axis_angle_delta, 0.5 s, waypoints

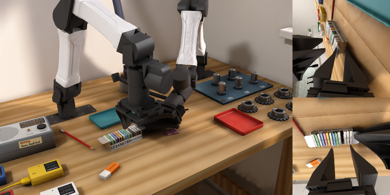R 334 -198 865, -3 1 -100, -14 99 2, 44. L 310 -146 824, 26 -87 -42, -11 41 -91, 24. Camera 1063 -596 1347, -76 48 -44, 54 84 -3

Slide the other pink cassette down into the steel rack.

right position: 0.3 3.1 -0.2; rotation: -0.01 -0.01 1.00 16.5
left position: -0.4 2.3 1.2; rotation: 0.04 0.67 0.74 0.6
